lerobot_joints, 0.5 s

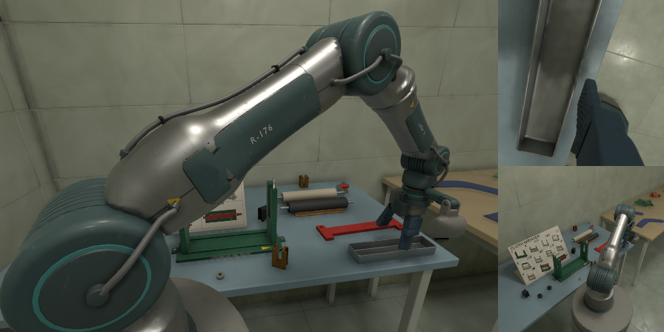R joints 56 56 74 0 51 -158, 411 -555 59, 0 1 -100, -98 -21 0, 80. Torso joints 197. Base. Camera -156 -179 481, 94 8 -33, 8 -100 -2
{"j1.pos": 55.6, "j2.pos": 55.9, "j3.pos": 73.8, "j4.pos": 0.2, "j5.pos": 50.7, "j6.pos": -158.0, "grip.pos": 89, "t1.pos": 197.1, "forward.pos": 0.0, "left.pos": 0.0, "turn_left.pos": 0.0}

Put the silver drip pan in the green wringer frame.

{"j1.pos": 55.4, "j2.pos": 58.7, "j3.pos": 73.6, "j4.pos": 0.2, "j5.pos": 47.9, "j6.pos": -157.8, "grip.pos": 89, "t1.pos": 197.2, "forward.pos": 0.0, "left.pos": 0.0, "turn_left.pos": 0.0}
